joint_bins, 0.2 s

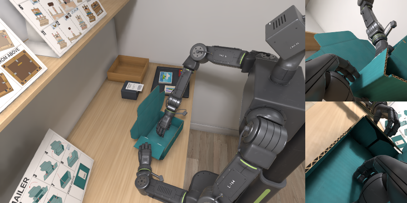R joints 86 17 -143 88 72 1 11, 453 -29 815, 2 0 -100, 23 97 1, 51, tips 13 7 104, 18 72 105, 3 70 105, -10 71 102, -23 73 92. L joints 11 29 -18 70 127 -64 -106, 482 159 866, 28 -71 -64, -24 60 -76, 38, tips 12 -16 104, 18 -66 105, 3 -66 105, -10 -64 102, -23 -66 92. Torso joints 811. Base. Camera 252 688 1763, 27 -68 -69, -93 -38 1

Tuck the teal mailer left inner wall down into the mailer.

128 128 128 128 128 128 128 159 128 128 128 128 128 128 128 128 128 128 128 128 128 128 128 124 130 124 143 121 140 134 1 129 119 124 128 135 126 128 130 128 128 128 128 128 128 128 128 128 128 128
